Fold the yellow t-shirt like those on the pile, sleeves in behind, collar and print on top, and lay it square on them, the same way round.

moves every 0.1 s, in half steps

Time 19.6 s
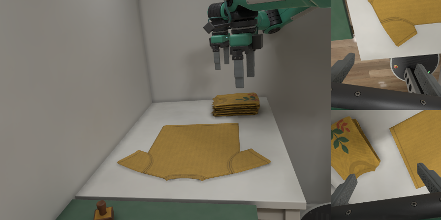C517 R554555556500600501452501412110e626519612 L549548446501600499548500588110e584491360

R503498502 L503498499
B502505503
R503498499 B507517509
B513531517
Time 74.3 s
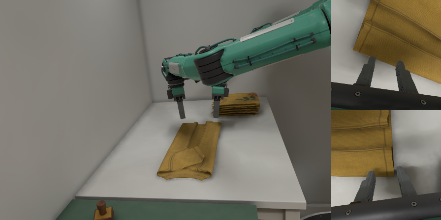C517 R541606545483598490515513598041e615538616 L506602540507599486499486401038e531535458

R507504497497518501500 L512516541501524498503
R504502498499512502500 L512514538500522500500
L510512532500520500500
R501498498500500500500 L510510530498518499500
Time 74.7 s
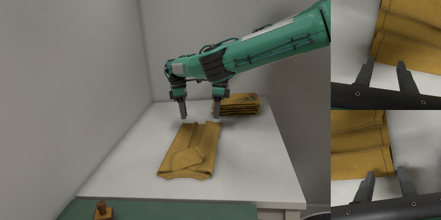C517 R541606545482598490522514596041e616539616 L508605548506599485485486402041e536536469

L508508524499516497500
L506504513
hold
hold
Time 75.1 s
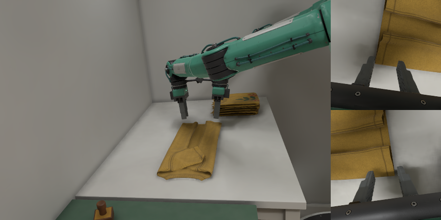C517 R541606545482598490522514596041e616539616 L509606551506599484478486403041e539536474

hold
hold
Le503494507
R500498496 L502498497
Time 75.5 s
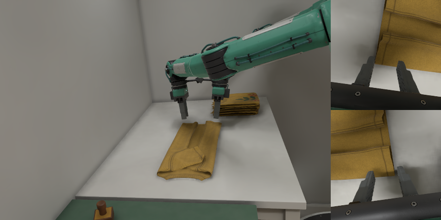C517 R541606545482598490522514596041e616539616 L509606551506599484478486403041e539535473

L500498496
hold
hold
hold
Re500512496
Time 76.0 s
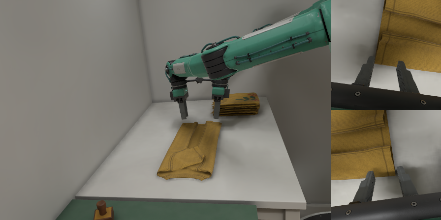C517 R541606545482598490522514596041e616539616 L509606551506599484478486403041e539535473

Re510534492
Re518556486
Re522566480
Re519566477
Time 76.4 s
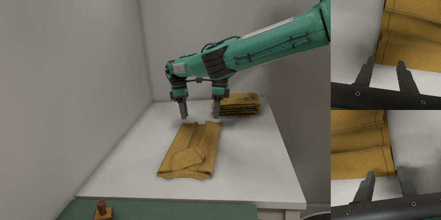C517 R541606545482598490522514596041e620549614 L509606551506599484478486403041e539535473

Re519564474 L502498497
Re516552475
hold
hold
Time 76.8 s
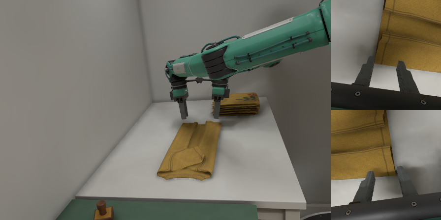C517 R541606545482598490522514596041e623559609 L509606551506599484478486403041e539535473

hold
R499504497 L501504498
R499510497 L501512498
R499516497 L503518499
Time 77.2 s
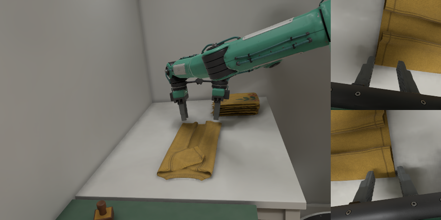C517 R541608545482598490522514596041e623559609 L509608551506599484478486403041e539536474

R499518497 L503520499
R500520496 L503522499
R500520496 L502524497
R500516496 L501520498
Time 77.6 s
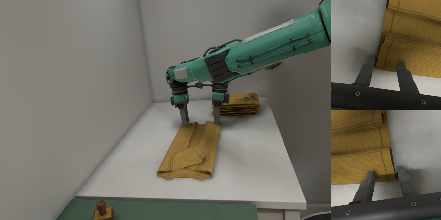C517 R541612544482598490522514596041e624561608 L509613551506599484478486403041e541538475

R499514497 L501514498
L501506498
hold
hold
R501498498
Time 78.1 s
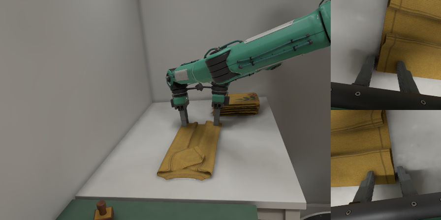C517 R540614544482598490522514596041e624562608 L509615551506599484478486403041e542539476

hold
L502498497
R501502498 L502500497
L502502497
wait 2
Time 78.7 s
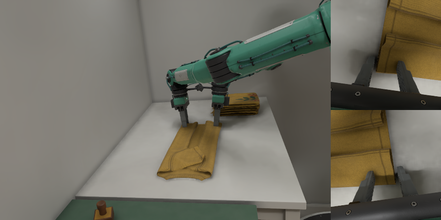C517 R540614544482598490522514596041e624562607 L509616551506599484478486403041e542539476

hold
R501500498
R501502498 L501500498
L501502498
R501502498 L502502497
L502500497
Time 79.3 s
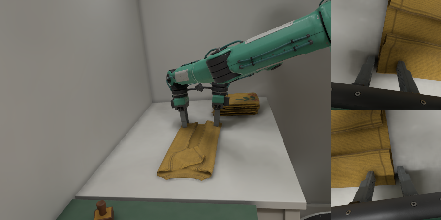C517 R540614544482598490522514597041e624562607 L509616551506599485478486403041e542539477

hold
hold
hold
L502502497
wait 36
R500502496500500500495 L501502494499500502495
R501502494500500500491 L501502494499500502491
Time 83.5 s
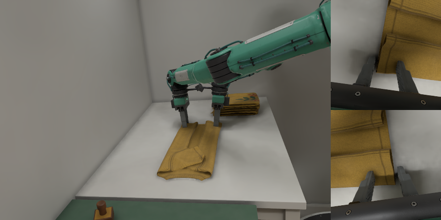C517 R540614544482598490522514597041e624562607 L509616551505599485478486403032e542540476

R500502493 L501502491
R499502490500500500487 L501500491500500500496
L499500490
R499500490497500501492 L499500490500502500495
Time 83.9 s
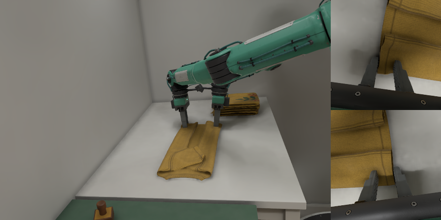C517 R540615543482598491522513597024e623562607 L509616550505599485478486403024e541540475

R499500490
R500498493500500500495 L500498493500500500496
R500498493 L501498491
R500498493500500500496 L501498491501500498496
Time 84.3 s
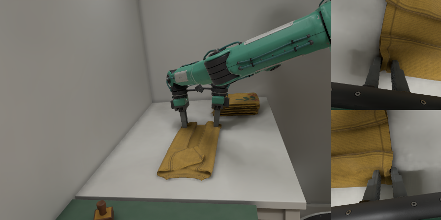C517 R540615542482598490522514597015e622562606 L508616549505599484478486403016e541540474

R500498493
R500498493500500500496 L501498494500500500496
hold
R500500496500500500496 L500500493500500500496
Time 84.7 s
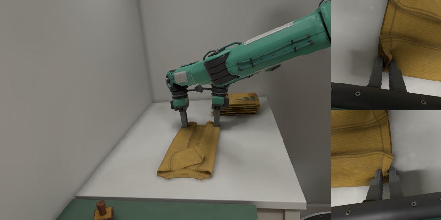C517 R540615541482598490522514596007e622563605 L508616548505599484478486403007e540540473

R500498496 L500500493
R500498496
hold
R499500497500500500495
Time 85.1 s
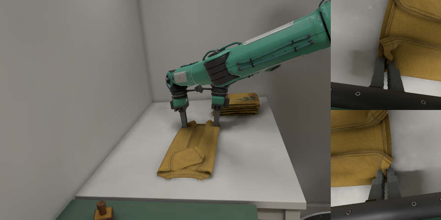C517 R540615541482598490522514596003e622563605 L508616548506599485478486404007e540540472

hold
R501500498
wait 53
R502490497502500501500 L500490496
R500480496 L500480493
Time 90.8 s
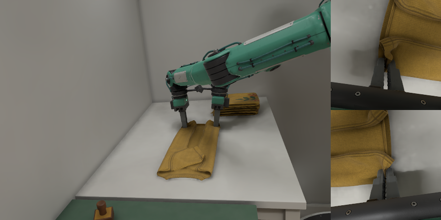C517 R540614540482598490522514597003e621563605 L508616548506599484478486404007e540540472

R500474493 L499474490503500499495
R499472490503500499500 L500470488
R499470487 L500468488503500499500
R497468486503500499500 L499468487503500499500e486482482
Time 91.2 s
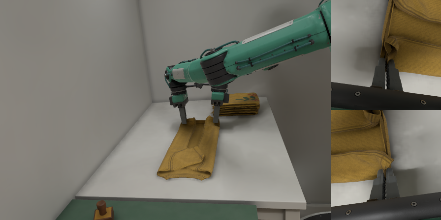C517 R539609539482598491522512597003e619561605 L508610546506599486478488403004e537538468

R498466485503500499500 L497466486503500499500
R496466483503500499500 L496464483503500499500
R496464481504500498500 L498462480504500500500
R495460478506500499500 L496460476506500499500
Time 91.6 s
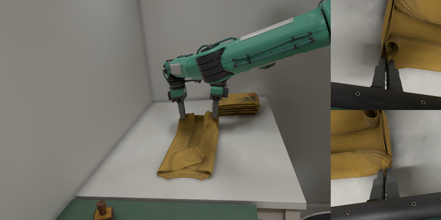C517 R538603536483598493522511597003e615558603 L507604544506599488478489403004e533534461

R495456471 L496458472
R494454468506500499500 L494454468504500498500
R493456465 L493454465506500499500
R493462465506500499500 L492460464506500499500
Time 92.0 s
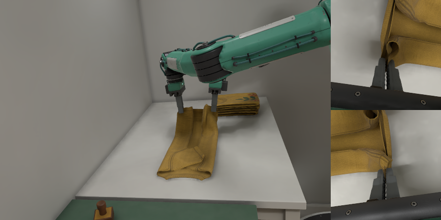C517 R537593530484599497522507597003e608555599 L505594537507599492477493403004e529531452

R495476478 L496476476
hold
R502498501
hold
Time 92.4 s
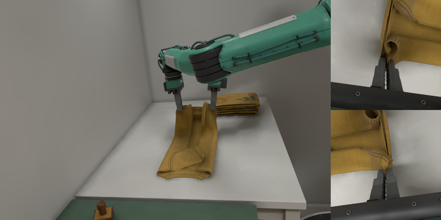C517 R536590527484599498523505597003e605553597 L505591534507599493477495403004e527531449

R503498499
hold
hold
hold
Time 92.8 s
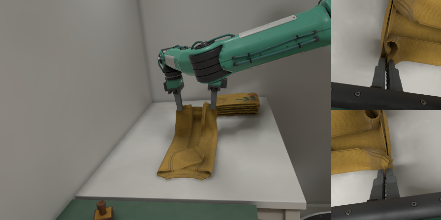C517 R536590527484599498522505597003e605554597 L505591534507599493477495403004e527531449

R497482482 L497482482503500499500
R491468461503500499500 L491466461
R490462449506500499500 L489462450506500499500
R491468450507500500500 L491468450506500499500e489486450
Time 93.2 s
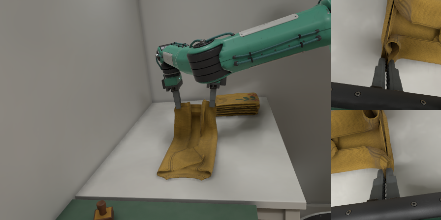C517 R535586522484599499522504597003e599551592 L503587529508600494477496403004e525529441

R489472453506500499500 L489472453506500499500
R490478456506500499500 L490476456506500499500
R492482457506500499500e463472461 L492482457507500497500
R492484460507500500500e464460468 L492484460506500499500
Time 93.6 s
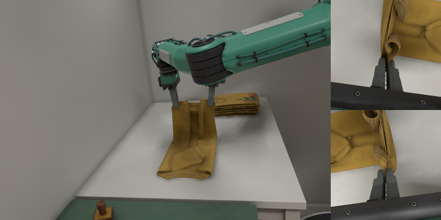C517 R532581512485599504522499597003e592547583 L501582520509600499477501403004e524527430

R495490473e475470480 L495488473504500500500
hold
hold
hold
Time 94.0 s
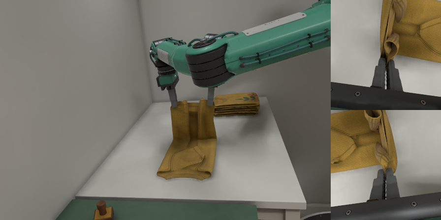C517 R531580508485599507523497597003e589543581 L500581515509600501477503403004e524527426

hold
hold
B500501500
B498510500
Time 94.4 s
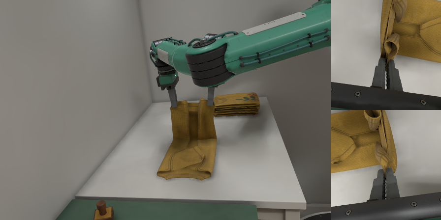C517 R531580508485599507523497597003e589543581 L500581515509600501477503403004e524527426

B496525500
B494539500
B492546500
B492543500
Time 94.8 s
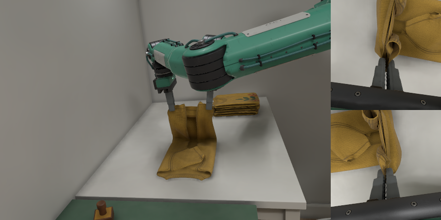C517 R528580494485599506523497597003e585543567 L496581501509600501477503403004e520527412

B495532500
R504496509500500500500 L505498508500500500500 B498514500
hold
hold
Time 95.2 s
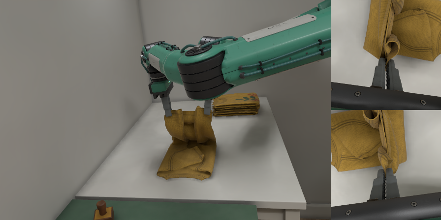C517 R525579486486599507523496597003e583543560 L494581493509600502478504403004e518527404

hold
hold
L500498493
hold
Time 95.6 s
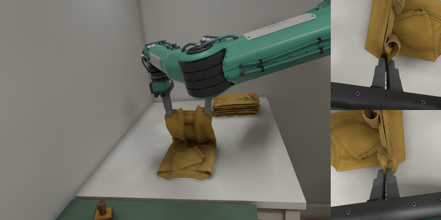C517 R525579486486599507522496597003e583543559 L494581493509600502477504403004e518527404

hold
hold
hold
hold
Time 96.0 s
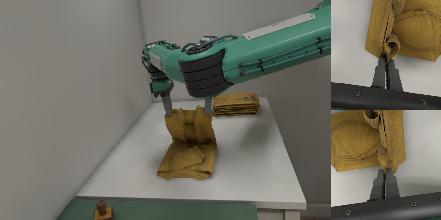C517 R526579486486599507523496597003e583543559 L494581494509600502477504403004e518527404

hold
hold
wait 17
R504498505 L504498505 B500500501
R504498509500502500500 L505498510500502500500 B500500504
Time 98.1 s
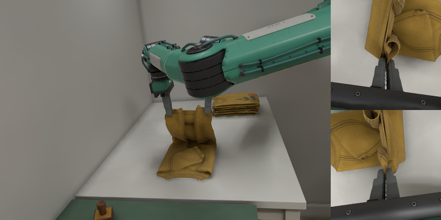C517 R526579486486599507523496597003e583543560 L494581493509600502477504403004e518527404

R505498515500504500500 L507498519500504500500 B500500507
R507498519500504500500 L508498524500504500500 B500500510
R508498524500504500500 L510498530500504500500 B500500513
R511498528500506500500 L512498533502506501500 B500500515
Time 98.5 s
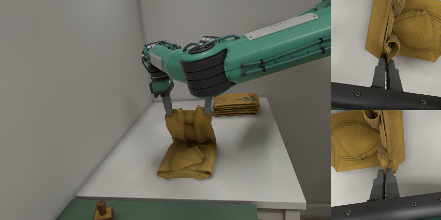C517 R525579487486599507523497597003e582543560 L494581494510600501478504403004e520527405

R512498533500508500500 L515498540502508501500 B500500518
R513498536500508500500 L515496545500508500500 B500500520
R513498539500508500500 L514496549500508500500 B500500521
R514498542502510501500 L515498552500508500500 B500500522
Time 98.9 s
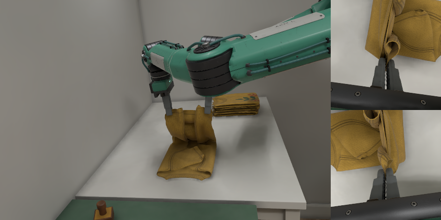C517 R526579486486599506522497597003e579544562 L494581494510600502477504403004e523527406

R513498543502510501500 L517500553499510502500 B500500523
R513498543501510498500 L517498553501510503500 B500500524
R514498542501508498500 L518498551502510501500 B500500524
R514498542500508500500 L516498550500508500500 B500500523
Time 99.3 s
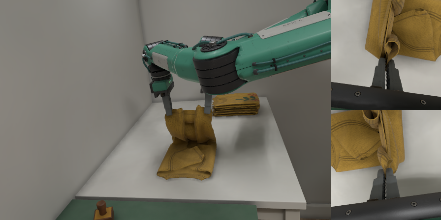C517 R526579487486599507523496597003e575544564 L494581494509600502477504403004e527527407

R512500541500510500500 L516498550500508500500e506492555 B500500522
R513500539500508500500 L517498548500508500500 B500500521
R512498533500508500500 L515498545502508501500 B500500520
R510498530500508500500 L512498538502508501500 B500500518
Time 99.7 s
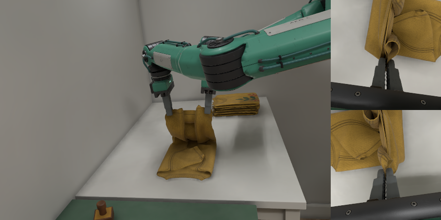C517 R526579487486599507523497597003e573544565 L494581494509600501477504403004e531526409

R509498527500506500500 L510496532500506500500 B500500515
R507498523500504500500 L509498527500504500500 B500500513
R507498516500504500500 L508498521500504500500 B500500510
R505498510 L507498516 B500500508
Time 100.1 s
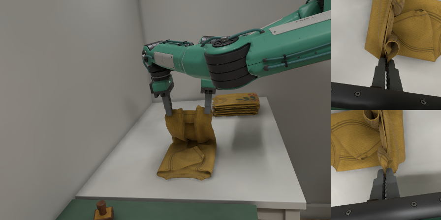C517 R525579487486599506522497597003e571545566 L494581494509600501478503403004e533526410

R503498507
R503498502
R503498499 L503498499
hold
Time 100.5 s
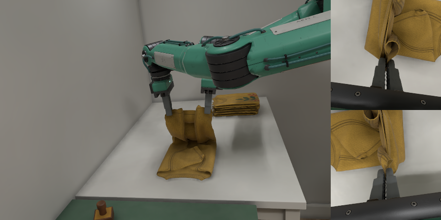C517 R526579487486599506522497597003e571544566 L494581494509600501478503403004e534526411

hold
hold
hold
R497504489506500499500e486484489 L497504489506500499500
R492510479510500499500e473468476 L492510479510500499500
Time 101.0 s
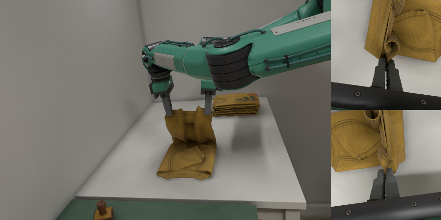C517 R525580486486599509522495597003e570543565 L494582493510599504478506403004e534526410

R490514470513500499500e465460466 L489516469514500497500
R492518467514500497500e464460459 L491518466514500497500
R493522465515500495500e464464449 L492520464515500498500
R493522462517500496500e465466443 L494522464517500496500
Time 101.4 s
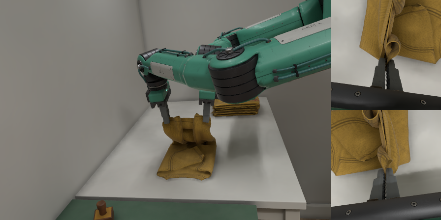C517 R523585479489598519522484596003e562535557 L491586486512598514478516404004e534531400

R492528460518500497500e467478432 L493530458519500496500
R492530457519500496500e469480424 L492530457521500497500
R493536455520500494500e470480415 L490534456521500497500
R492534457519500496500e478492415 L490534456520500494500
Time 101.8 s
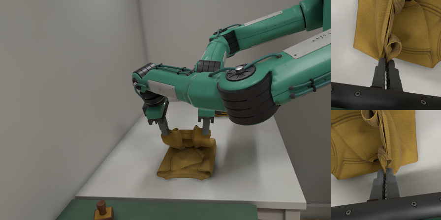C517 R521592470492594533521469593003e555530542 L489593477515595528479531407004e536538388

R492534460518500497500e485504418 L490534459519500496500
R493532462517498496500e488496422 L492532464517500496500
R494530468515498498500e489486427 L494530468514500497500
R494526472513500499500e495496436 L495526471513500499500
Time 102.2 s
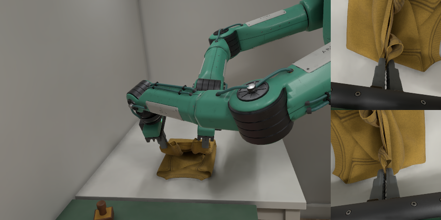C517 R518599462494590544520458588003e552529525 L487600469518590539480542412004e539544379

R496522476510500499500e501508446 L496522476510500499500
R498520480508500498500 L498520480508500498500
R499518483506500499500 L496518483508500498500
R498514485506500499500 L497514486507500500500
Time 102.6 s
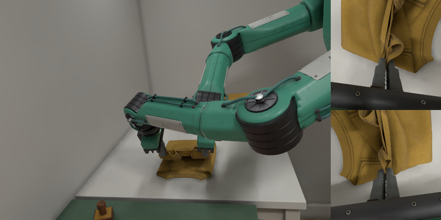C517 R517603458496587549520453586003e553531515 L486605465519587545480548415004e541548375

R499510487506500499500 L499512487506500499500
R500508493504500500500 L501508491
R502506497 L500504496
hold
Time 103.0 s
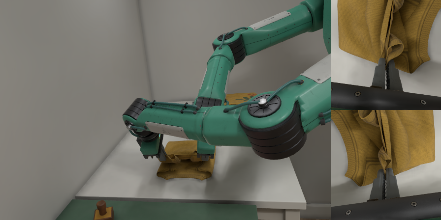C517 R517605456496586551520450584003e553532510 L485607463520586546480550416004e542550374

hold
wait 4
R502498504 L502496504
hold
hold
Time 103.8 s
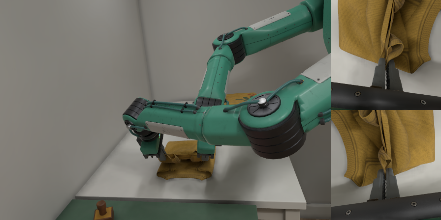C517 R517605456496586551520450585003e553532511 L485607463520586546480550416004e542549374

hold
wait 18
R501500498501500498500 L503502499503500499500
R500502496503500499500 L501504498
R501506491 L500508496
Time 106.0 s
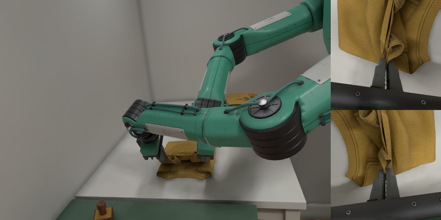C517 R517606456496585552520450584003e554532509 L485607463520586547481551416004e543550374

R501508491503500499500 L500508496502500501500
R499508490503500499500 L501508494503500499500
R499506490 L500508493503498499500
R499506490502498501500 L499508494503498499500
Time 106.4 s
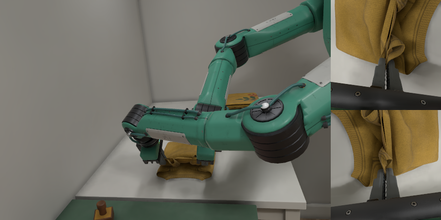C517 R516608453497584554519448583003e554534505 L485610462520585549481552417004e543551374

R500504493503500499511 L500506496502500501510
L503500499
R502496501500500500521 L503494499500500500518
R503494502496500502500 L502492501497500501500
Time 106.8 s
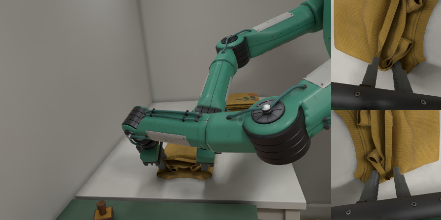C517 R516608452497584555519447583026e555534503 L485610461520584550481553417026e544552373

R503492502492500502504 L502492501492500502504
R502490501486500503500 L502494501486500503500
R501490503481500504500 L503494499483500504500
R502488504478500505500 L503494499478500505500
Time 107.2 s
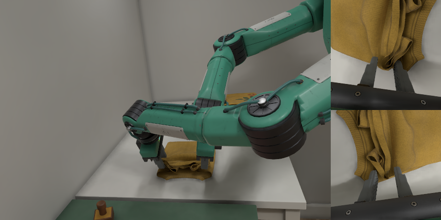C517 R516607452495588547520455587030e554533509 L485609461519589542480546413030e542549374

R503484507475500506500 L503494499475500506500
R502488504483500504500 L502494501482500506500
hold
hold
